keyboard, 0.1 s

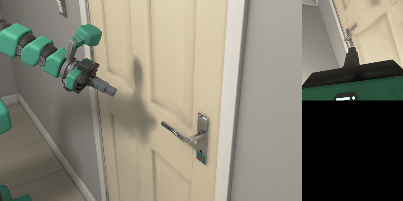R -126 438 932, 87 43 -25, 33 -11 94, 0. Camera 1542, -1 45 89, 100 3 0

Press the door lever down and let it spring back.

> d4 f1 s6 k1 l1
